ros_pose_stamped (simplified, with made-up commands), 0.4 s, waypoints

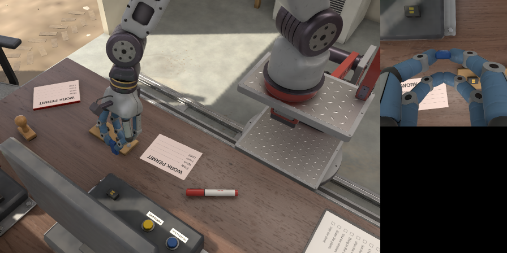R 779 -241 137, 31 0 -95, 1 -100 0, 12, tips 18 -14 145, 18 14 145, -18 4 145, -18 -5 145. Camera 1105 219 802, -53 -39 -75, -59 80 0
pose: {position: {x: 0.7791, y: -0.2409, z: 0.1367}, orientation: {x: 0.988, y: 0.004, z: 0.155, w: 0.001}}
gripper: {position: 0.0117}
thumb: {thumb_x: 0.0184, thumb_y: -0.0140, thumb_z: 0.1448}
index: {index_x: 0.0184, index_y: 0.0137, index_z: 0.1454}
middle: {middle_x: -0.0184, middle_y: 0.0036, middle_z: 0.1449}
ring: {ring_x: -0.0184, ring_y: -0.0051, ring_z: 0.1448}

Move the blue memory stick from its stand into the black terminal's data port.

pose: {position: {x: 0.8296, y: -0.1933, z: 0.1299}, orientation: {x: 0.988, y: 0.003, z: 0.157, w: 0.000}}
gripper: {position: 0.0000}
thumb: {thumb_x: 0.0184, thumb_y: 0.0209, thumb_z: 0.1215}
index: {index_x: 0.0184, index_y: -0.0351, index_z: 0.1058}
middle: {middle_x: -0.0184, middle_y: -0.0418, middle_z: 0.1011}
ring: {ring_x: -0.0184, ring_y: 0.0403, ring_z: 0.1020}
